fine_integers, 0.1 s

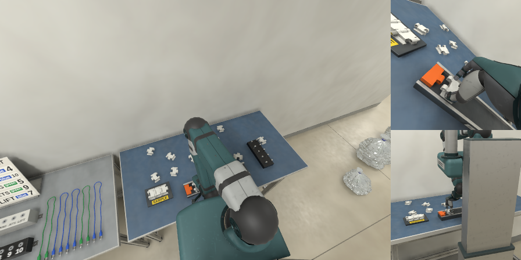R 349 88 916, 6 5 -100, 98 20 7, 23, tips 15 20 124, 15 72 125, 6 45 63. Base. Camera 14 159 1924, 60 -12 -79, -19 -98 0
34890,8841,91642,19693,24182,1176,2347,1530,1993,12434,1545,7229,12540,631,4451,6322,0,0,0

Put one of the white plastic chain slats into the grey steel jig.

34893,8852,91234,19694,24180,1179,844,1526,2781,12325,1634,6355,12398,633,4455,6315,0,0,0
